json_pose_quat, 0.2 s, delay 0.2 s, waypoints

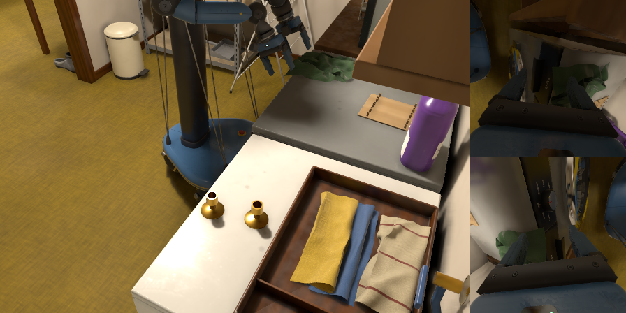R 363 -105 863, 50 0 -87, -87 0 -50, 80. L 365 81 863, 50 0 -87, 87 -1 50, 80. Base. Camera 805 -1367 1610, -34 66 -67, 89 45 0
{"right": {"position": [0.363, -0.105, 0.863], "rotation": [0.183, -0.682, 0.684, -0.184], "gripper": 0.080}, "left": {"position": [0.365, 0.081, 0.863], "rotation": [0.183, 0.685, 0.681, 0.184], "gripper": 0.080}, "base": [0.000, 0.000, 0.000]}

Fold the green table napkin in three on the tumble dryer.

{"right": {"position": [0.374, -0.099, 0.859], "rotation": [0.247, -0.661, 0.663, -0.250], "gripper": 0.065}, "left": {"position": [0.376, 0.077, 0.859], "rotation": [0.250, 0.664, 0.660, 0.248], "gripper": 0.064}}
